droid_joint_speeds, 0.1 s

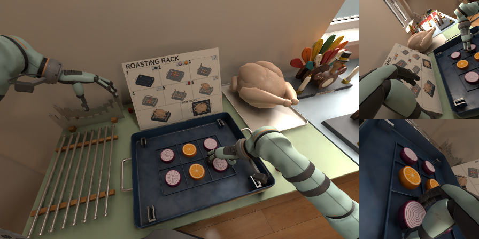R joints 45 32 -37 111 91 -91 3, 431 -33 24, 0 0 -100, 10 99 0, 50, tips 13 9 105, 18 71 105, 3 71 105. L joints 14 83 23 109 138 -91 14, 438 365 255, -4 -19 -98, -77 64 -9, 80, tips 13 7 104, 18 -86 105, 3 -85 105. Torso joints 178. Base. Head 16 37. Camera 185 25 532, 63 22 -75, 27 -96 -6

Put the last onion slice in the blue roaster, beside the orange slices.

[0.00, 0.00, 0.00, 0.00, 0.00, 0.00, 0.01, 0.57, 0.000, -0.071, 0.014, 0.011, 0.030, 0.002, -0.002, 0.027, 0.005, -0.24, -0.06, 0.15, -0.04, -0.29, 0.06, 0.11, 0.11, 0.000, -0.061, -0.005, 0.000, 0.061, 0.000, -0.001, 0.052, 0.000, 0.000, 0.000, 0.000, 0.00, 0.00, 0.00]
